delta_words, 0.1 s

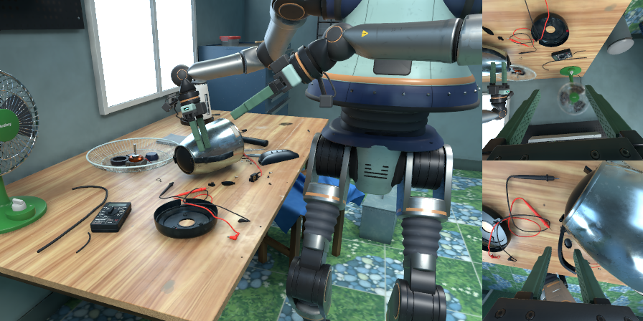R -118 358 1109, 29 94 -17, 30 8 95, 39. L 5 162 759, -77 59 23, -28 1 -96, 80. Camera 489, 0 34 94, 100 0 0

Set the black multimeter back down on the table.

R left 1 up 27 near 3 tipaway 0 open 17
